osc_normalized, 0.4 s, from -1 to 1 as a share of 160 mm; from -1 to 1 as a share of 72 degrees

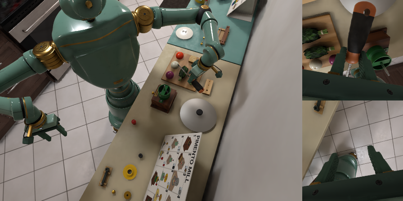R 392 -350 238, 23 -3 -97, -14 -99 0, 60. L 389 360 178, -11 -26 -96, 27 -94 23, 26. Base. Camera 750 -17 940, -41 15 -90, 44 90 -5

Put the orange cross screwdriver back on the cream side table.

[0.000, 0.000, 0.000, 0.000, 0.000, 0.000, -0.10, -0.035, 0.590, -0.228, 0.131, 0.094, 0.505, 1.00, 0.000, 0.000, 0.000]
